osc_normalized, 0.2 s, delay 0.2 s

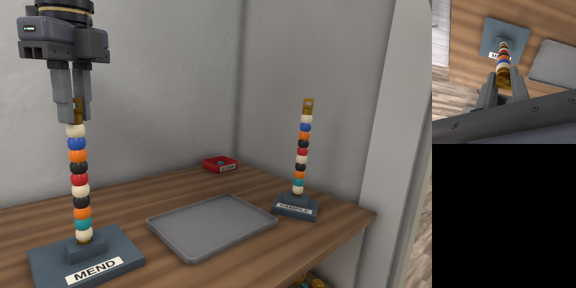R 548 214 252, 0 0 -100, 62 -78 0, 21. Base. Camera 104 268 314, 80 -55 -24, -56 -83 4

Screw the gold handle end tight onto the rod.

[0.000, 0.000, 0.000, 0.000, 0.000, 0.000, 0.34, 0.000, 0.000, 0.000]
